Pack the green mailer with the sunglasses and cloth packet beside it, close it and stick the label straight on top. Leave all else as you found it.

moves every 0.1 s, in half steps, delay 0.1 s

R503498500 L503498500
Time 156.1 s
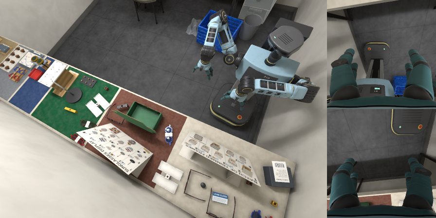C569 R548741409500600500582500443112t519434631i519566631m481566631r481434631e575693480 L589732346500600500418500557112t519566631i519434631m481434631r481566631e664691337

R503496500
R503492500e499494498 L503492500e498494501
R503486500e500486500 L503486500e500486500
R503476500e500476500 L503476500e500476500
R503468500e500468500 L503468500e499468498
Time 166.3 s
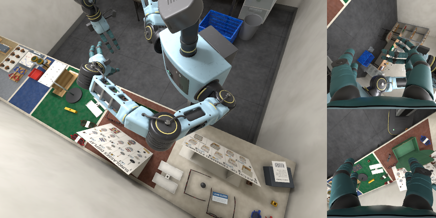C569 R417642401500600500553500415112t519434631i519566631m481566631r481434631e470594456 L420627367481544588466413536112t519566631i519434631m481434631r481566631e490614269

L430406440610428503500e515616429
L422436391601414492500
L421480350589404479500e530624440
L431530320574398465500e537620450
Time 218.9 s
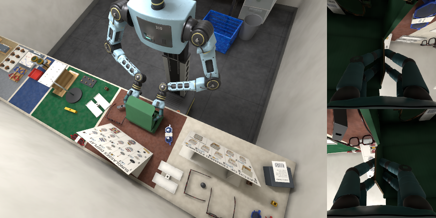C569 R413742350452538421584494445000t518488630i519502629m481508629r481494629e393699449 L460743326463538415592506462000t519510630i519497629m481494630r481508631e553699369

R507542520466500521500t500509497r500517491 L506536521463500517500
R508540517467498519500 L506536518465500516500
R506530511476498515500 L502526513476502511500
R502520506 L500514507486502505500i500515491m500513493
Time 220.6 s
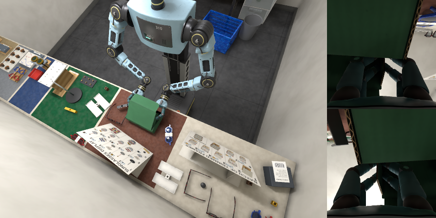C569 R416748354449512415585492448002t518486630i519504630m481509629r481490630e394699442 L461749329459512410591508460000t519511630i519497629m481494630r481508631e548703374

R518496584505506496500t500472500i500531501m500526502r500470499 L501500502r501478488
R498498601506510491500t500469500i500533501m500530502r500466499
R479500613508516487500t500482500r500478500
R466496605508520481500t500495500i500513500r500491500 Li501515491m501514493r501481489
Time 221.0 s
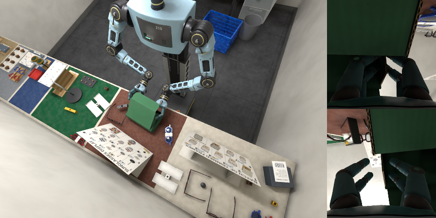C569 R418748368447516417583490445061t518457631i519534631m481534631r481462630e391698450 L461749329459512410591508460000t519511630i519497629m481493630r481507630e548702374

R460490587512526476500
R455476553515532469500
R454464522518536464500e468476517
R452454496519540458500m500501500
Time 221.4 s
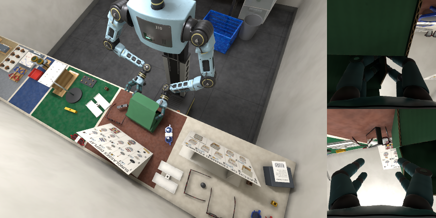C569 R411746382439531427572483433070t518456631i519542631m481542631r481457631e386694458 L461749329459512410591508460000t519511630i519497629m481493630r481507630e548703374

R453450480521542457500
R456446475521542454500
R461446471521542454500
R475446469521542454500
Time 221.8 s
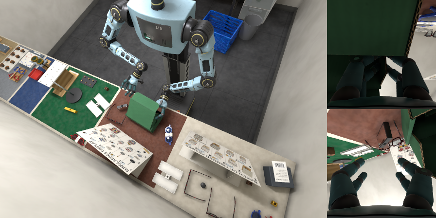C569 R403739379435554447549476416070t518456631i519543631m481543631r481457631e382691456 L461749329459512410591508460000t519511630i519497629m481493630r481507630e549703374

R492450466521542454500
R517454462521542454500
R542458459523542453500e545528417
R564462455521540452500e520492380
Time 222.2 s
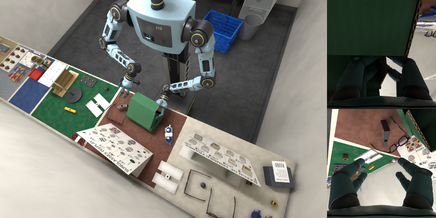C569 R402731374442576470520477405070t518456631i519543631m481543631r481457631e386694447 L461749329459513410591508460000t519511630i519497629m481493630r481507630e549703374

R574462452523540453500e486442351
R577462453523542453500e479422351 Li501515491m501514494r501480488
R575462454524542455500e496428374
R577464455524544455500e519450398
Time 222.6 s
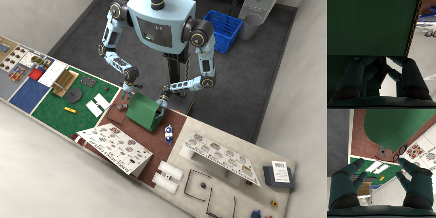C569 R414726366460591491493488401070t518456631i519543631m481543631r481457631e385686424 L461749329459513410591508460000t519511630i519497629m481493630r481506630e549703374

R579466456523542453500e534464418
R581476452523542453500e537470430
R582490446521540454500e538470434
R581510442519538458500e538468437 Lt499491496i501516491m501514493r501479487
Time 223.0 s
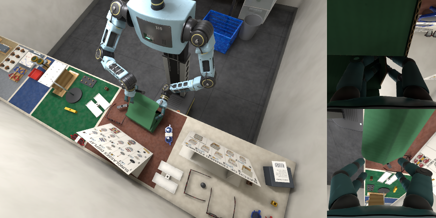C569 R428721358485598511469506405070t518456631i519543631m481543631r481457631e391680411 L461749329459512410591508460000t519511630i519497629m481492630r481506630e548702374

R582528439516536461500e539464441
R566538448512530469500e535474457 Li501515491m501514493r501480488
R544542465507520480500e528488474
R521544482503512488500
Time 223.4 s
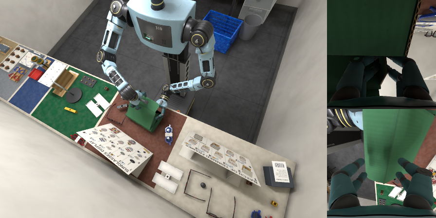C569 R440724350506598521455521413070t518456631i519543631m481543631r481457631e396676403 L461749329459512410591508460000t518511630i519497629m481492630r481506630e548702374

R507544492
R502534499
R498520501
hold
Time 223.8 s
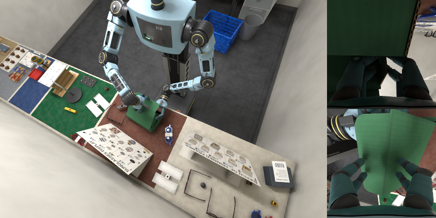C569 R443731347512597522452525416070t518456631i519543631m481543631r481457631e399677402 L461749329459512410591508460000t518511630i519497629m481492630r481506630e549703374

hold
hold
R500500503
hold
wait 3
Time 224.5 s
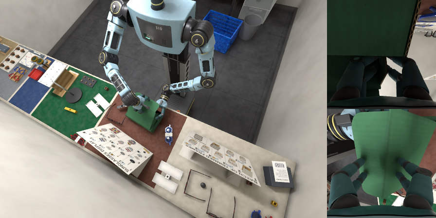C569 R442732347512597522452525416070t518456631i519543631m481543631r481457631e399677402 L461749329459512410591508460000t518511630i519497629m481492630r481506630e549703374

L501500504t500494498i500510495m500509496r500486493
L504498509t500499500i500502499m500502499r500497499
L511496529t500502500i500498500m500498500r500502500
L524492549t500503500i500497500m500497500r500503500
L546492558503498500500t500506499i500491500m500492500r500508499
Rr500500501 L568494554507494502500t500520499i500477501m500480500r500523499e553486511
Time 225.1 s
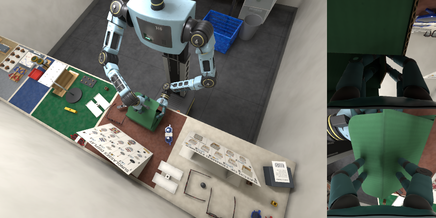C569 R442732347512597522452525416070t518456631i519543631m481543631r481457631e399677402 L463749334459513410591508460003t518514631i519494629m481490630r481509631e552702376

L593498538514492505500t500517500i500477502m500481500r500521500
R500500503 L609500519519488506500m500486500
L603498501529482509500t500503501i500491501m500493500
L584494485538476511500m500497500
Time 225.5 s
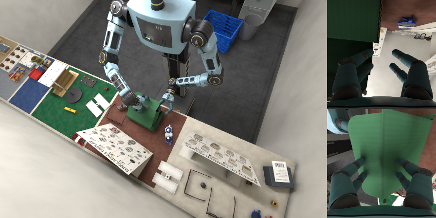C569 R442732347512597522452525416070t518456631i519543631m481543631r481457631e399677402 L476748340462518409592512464041t518531630i519474631m481472631r481529631e561699376

L549488469551468515500
L517482455562462516500r500500501
L496478448572458519500i500499500e499486468
L485476444576458521500
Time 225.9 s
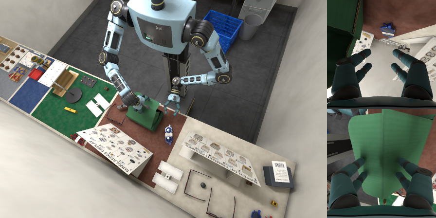C569 R443732347512597522452525416070t518456631i519543631m481543631r481457631e398677402 L487748335475540412595525484045t518531631i519470631m481469631r481531631e569693374

Rr500500499 L483474443576458521500
L481476444576458521500
L475480449577458520500
L465486453577458520500
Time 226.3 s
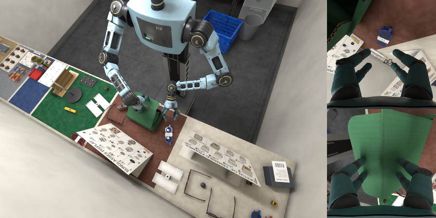C569 R442732347512597522452525416070t518456631i519543631m481543631r481457631e398677403 L485745324489575435590535526046t518531631i519469631m481469631r481531631e565692367

L454496462577458520500
L443504470576458521500
Rr500500501 L435512476576458521500
L430516483574458522500
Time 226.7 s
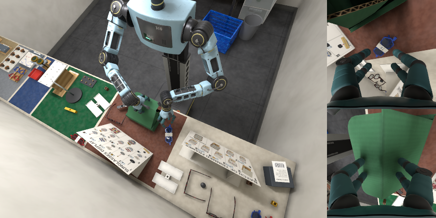C569 R442732347512597522452525416070t518456631i519543631m481543631r481457631e398677403 L478745318492595470576525560046t518531631i519469631m481469631r481531631e551695361

L431520484570460520500
L436524488562464519500
L452528496542476513500
L470534503523486508500
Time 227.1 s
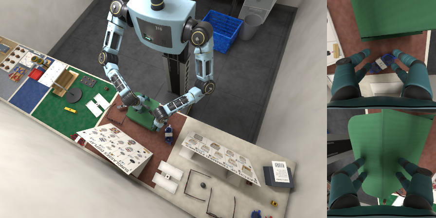C569 R442732347512597522452525416070t518456631i519543631m481543631r481457631e398677403 L466749315484599506558504581046t518531631i519469631m481469631r481531631e536696358

L483538508
L490538510
L493526508
Rr500501499
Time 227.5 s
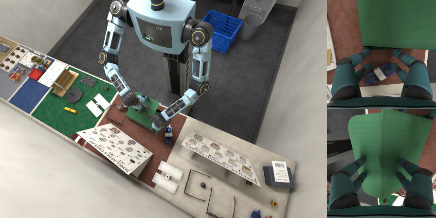C569 R442732347512597522452525416070t518456631i519543631m481543631r481457631e398677403 L463755316481597512555500583046t518531631i519469631m481469631r481531631e532697358

L500508503500500500500
hold
Lt501500500
Rr500499500 Li500499501
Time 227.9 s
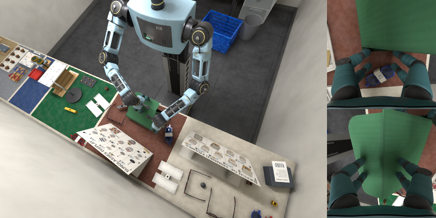C569 R443732348512597522452525416070t518456631i519543631m481543631r481458631e398677403 L463755316480597512555500584045t518532631i519470631m481469631r481531631e532697358

R500504507494500505500 Li500498501
R500512517481502512500 Lt500499500
R502522526470502517500r500500501
R503526528464502519500 Li500497501
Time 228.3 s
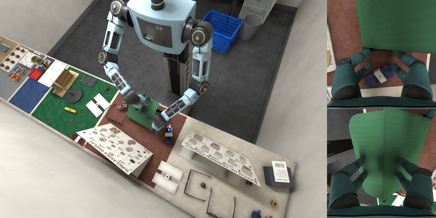C569 R443733349507599514450515415070t518457631i519543631m481543631r481457631e396679405 L463755316480597512555501583045t519532631i519470631m481469631r481531631e532697358

R501530522463502520500
R499532508464500519500
R495536496469500515500t501501501 Li500497501
R490536487477500512500
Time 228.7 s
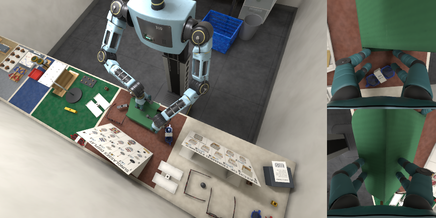C569 R442739351496600494450493414070t518456631i519543631m481543631r481457631e393682410 L463755316480597512555501584045t519531631i519470631m481469631r481531631e532697358

R487534482484500509500 L500506503
R486534481489500506500
R488534481491500504500t500501500i500498500m500499500
R489534486489500506500t500504500i500493500m500493500r500507500 Li500497501
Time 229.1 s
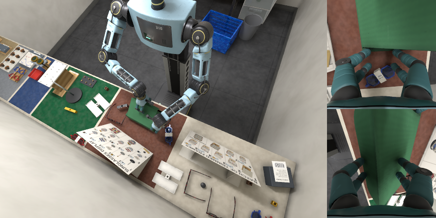C569 R440744348492599487450484415071t519456632i519543631m481543631r481456631e393683411 L463755316480597512555501584045t519531631i519469631m481469631r481531631e532697358

R495534494486500508500t499506500i500490500m500491500r500510500
R500532503484500509500e500506507 Li500496502
R504528509491500504500
R506522511506500495500i500497500m500497500 Lt500500499
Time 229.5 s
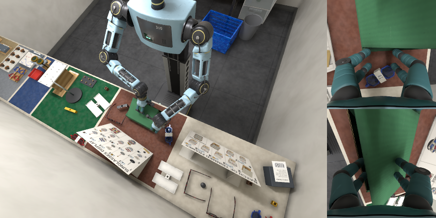C569 R440749347488597479451476416062t518459632i519537631m481538631r481460632e394684412 L463755317480597512555501584045t519531631i519469631m481469631r481531631e532697358

R506518511522500486500t500502499i500499500m500499500r500504499 Lt500501500
R507516512531500482500t500500499i500500501m500501500r500502499
R505516514533500481500i500501500r500500499 L505494504i500496501
R504518509534500479500t501500500 L514470505500496497500
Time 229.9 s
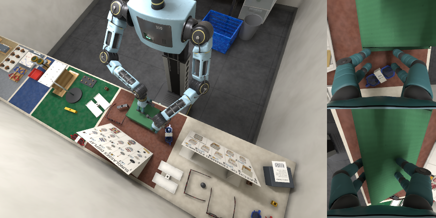C569 R441751349495599491449490414066t518457631i519540631m481540631r481458631e395684411 L463755317480597512555501584046t519532631i519469632m481469631r481531631e533697358

R502516506533500481500t501500500i500499500m500499500r500501500 L522448509499494498500
R501514504530500483500i500499500m499500500 L529432516494494499500t500499500i500500499
R501504504523500488500r500500501 L531434532486500498500i500502499
R501492504514500492500i500503500m500502500r500499500 L535442554472506496500
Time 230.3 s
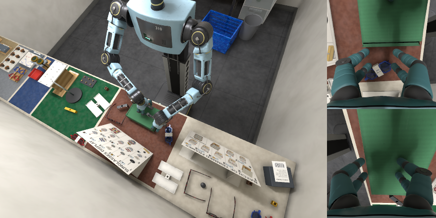C569 R441753349503600506449507414067t519457631i519541631m481541631r481458631e397684409 L466748318480598509552502585048t519531631i519467632m481469631r481531631e537697359

R500470507t499500500m500502500 L538452574461512494500
R496448508502498499500r500499500 L537458590451516494500i500501500
R482438519494490505500 L537462597448518494500
R459444535484476512500 L535464601446518495500
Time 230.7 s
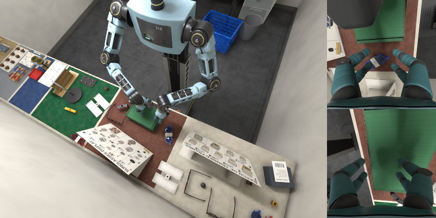C569 R441747351505599509451510413069t518457631i519543631m481543631r481457631e396683409 L473739330483597485559522578046t519531631i519468631m481469631r481531631e553698366

R438454554476464518500e415474550 L529468586455516496500
R423464570471456521500 L517478557472510499500
R415470576468452524500
R410472577468450527500
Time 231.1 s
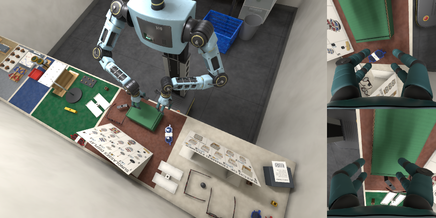C569 R429740360493599492471491405070t518457631i519543631m481543631r481457631e381678420 L477735340483593467564536568046t519531631i519468631m481469631r481531631e561697371

R409474578468450527500
R410474580468450527500
R427478569472458523500
R456484545
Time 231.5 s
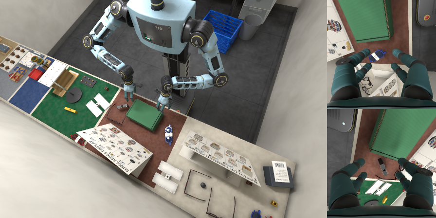C569 R414736372484594471501470404070t518457631i519543631m481543631r481457631e368671439 L477735340483593467564536567046t519531631i519468631m481469631r481531631e561697371

hold
hold
hold
hold
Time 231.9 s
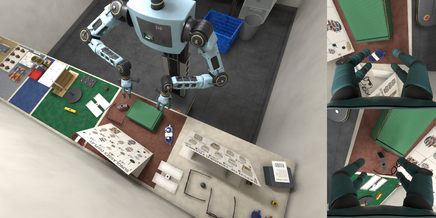C569 R412735374483593467507468406070t518457631i519543631m481543631r481457631e366669443 L477735340483593467564536568046t519531631i519468631m481469631r481531631e561697371

hold
hold
R502498503 L501498504
hold
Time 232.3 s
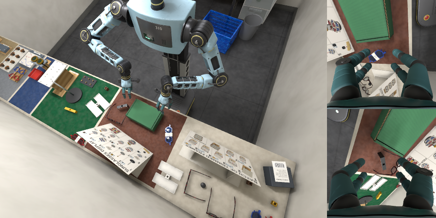C569 R412735374483593467507468406070t518457631i519543631m481543631r481457631e366669443 L477735341483593467564536567046t519531631i519468631m481469631r481531631e561697371

L502498503
hold
L502500503
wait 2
B500502500
B499510500
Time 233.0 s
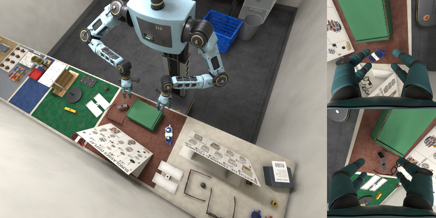C569 R412735374483593467507468406070t518457631i519543631m481543631r481457631e367669443 L477735341483593467564536567046t519531631i519468631m481469631r481531631e561697371

B499520500
B498531500
B498540500
B497548500
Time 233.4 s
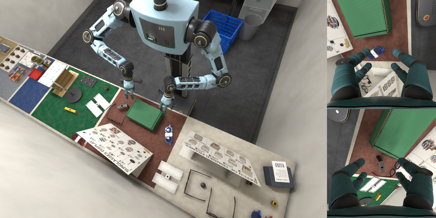C569 R421735370483593467506468406070t518457631i519543631m481543631r481457631e378669437 L486735337483593467564536567046t519531631i519468631m481469631r481531631e573697366

B497554500
B496559500
B496562500
B496563500
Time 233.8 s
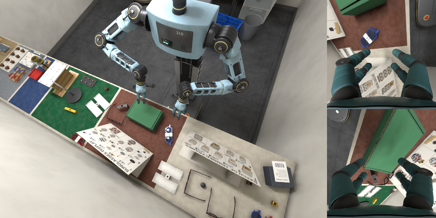C569 R444735360483593467506468406070t518457631i519543631m481543631r481457631e401669427 L509735327483593467564536567046t519531631i519468631m481469631r481531631e596697355

B496562500
B496559500
B497555500
B497549500
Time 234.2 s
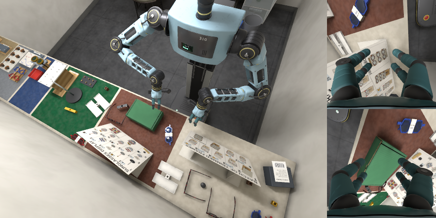C569 R469734348482593467507468406070t518457631i519543631m481543631r481457631e425669416 L534735315482593467564536567046t519531631i519468631m481469631r481531631e620697345

B498541500
B498531500
B499522500
B499512500
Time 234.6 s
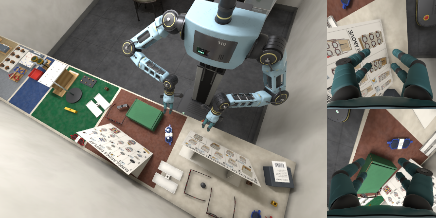C569 R484734341482593467507468405070t518457631i519543631m481543631r481457631e439669410 L549735308482593467564536568046t519531631i519468631m481469631r481531631e633697338

hold
hold
hold
hold
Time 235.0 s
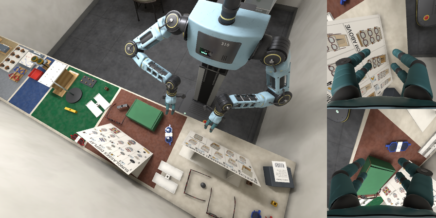C569 R485735341483593467506468406070t518457631i519543631m481543631r481457631e440669410 L550735308483593467564536567046t519531631i519468631m481469631r481531631e634697338

hold
hold
hold
hold
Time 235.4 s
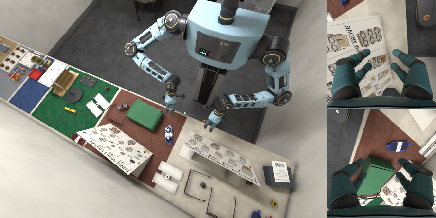C569 R485735341482593467507468406070t518457631i519543631m481543631r481457631e440669410 L550735308483593467564536567046t519531631i519468631m481469631r481531631e634697338

hold
L539504486494492505500
L581508467489484508500
L611512455484478509500
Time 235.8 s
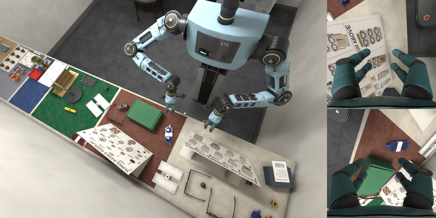C569 R485735341483593467506468406070t518457631i519543631m481543631r481457631e440669410 L553735306482592465562538568046t519531631i519468631m481469631r481531631e640694339

L622514449481474512500
L623514448481474512500
L622514449481474512500
L620512450480474510500
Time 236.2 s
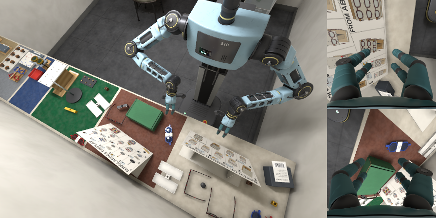C569 R486735341483593467507468406070t518457631i519543631m481543631r481457631e440669410 L573738297482587454549548572046t519531631i519469631m481469631r481531631e658679342

L620512450480474510500e564384495
L620512450480474510500e548390491
L619514449481476512500e536404498
L616514451481476512500e529442529
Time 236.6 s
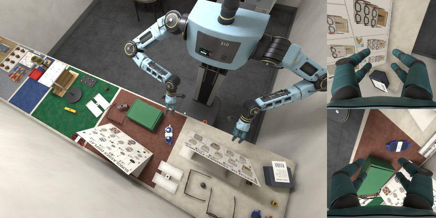C569 R485735341483593467507468406070t518457631i519543631m481543631r481457631e440669410 L593740288485580442535559573046t519531631i519469631m481469631r481531631e667661342

L617514450483476510500e523490575
L623514451482474509500e516530615
L630514450482472509500e502552630
L631514452480472510500
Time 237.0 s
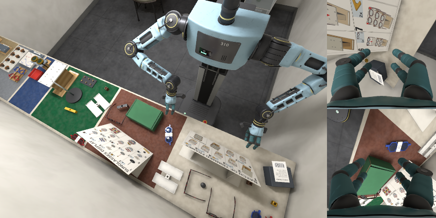C569 R485735341483593467507468406070t518457631i519543631m481543631r481457631e440669410 L611742279487573433521568571046t519531631i519469631m481469631r481531631e670661356

L628518454482472509500
L624528455483478508500
L619538456489482506500
L616550461492488503500
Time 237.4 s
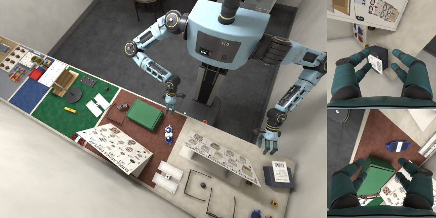C569 R485735341483593467506468406070t518457631i519543631m481543631r481457631e440669410 L632745270493566425508575566046t519531631i519469631m481469631r481531631e669667366

L609554466
L577542480
L544524492
L516510501
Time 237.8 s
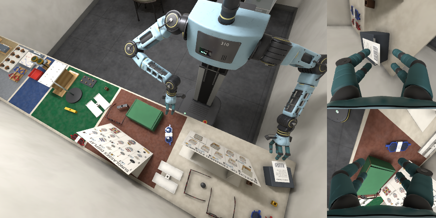C569 R486735341482593467507468406070t518457631i519543631m481543631r481457631e440669410 L648753264495564424504577564046t519531631i519469631m481469631r481531631e667671365

hold
L500500503
hold
L498504491t500495500i500505500m500505500r500495500
